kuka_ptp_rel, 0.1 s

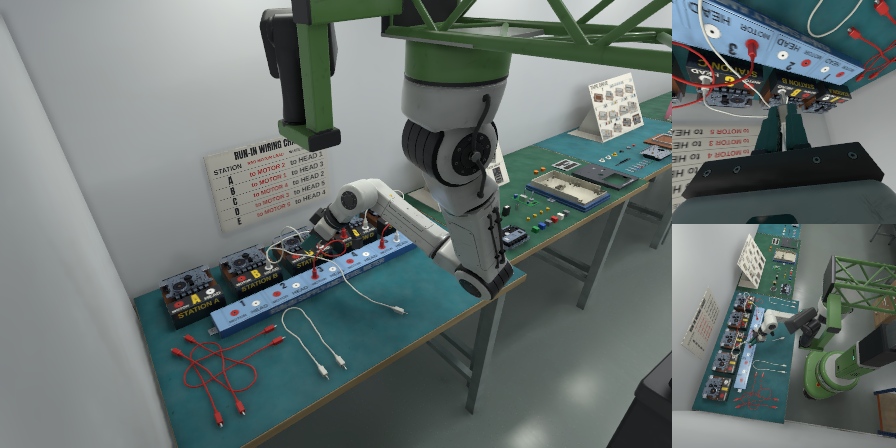R joints 102 26 -105 122 -140 74 161, 739 62 189, 53 39 -75, -59 81 0, 12. Torso joints 536. Base. Camera -74 448 812, 73 -43 -53, -54 -84 -5

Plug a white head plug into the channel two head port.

PTP_REL {A1 5.01, A2 0.24, A3 -6.85, A4 -3.98, A5 1.35, A6 -9.82, A7 -3.69}
GRIP(0.0)
SET_torso({t1 1.0})
